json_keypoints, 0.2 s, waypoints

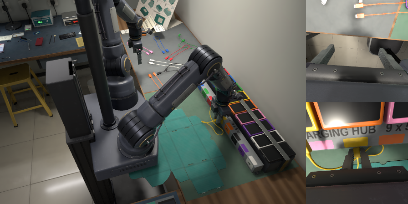R 505 -55 38, -2 0 -100, 0 -100 0, 16. L 211 439 164, 0 0 -100, 0 -100 0, 110. Base. Camera -34 -750 998, 19 68 -71, 96 -29 -2
{"right": {"points": [507.5, -55.0, 158.0, 505.1, -37.4, 38.0, 505.0, -73.3, 38.1]}, "left": {"points": [210.5, 439.0, 284.1, 210.6, 373.8, 164.2, 210.6, 503.8, 164.0]}, "base": [0.0, 0.0, 0.000]}

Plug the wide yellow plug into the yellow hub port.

{"right": {"points": [521.5, -55.1, 162.3, 526.2, -45.0, 42.4, 526.1, -65.0, 42.4]}, "left": {"points": [211.6, 438.8, 283.9, 211.5, 373.8, 163.9, 211.5, 503.8, 163.9]}, "base": [-0.3, 0.0, 0.000]}
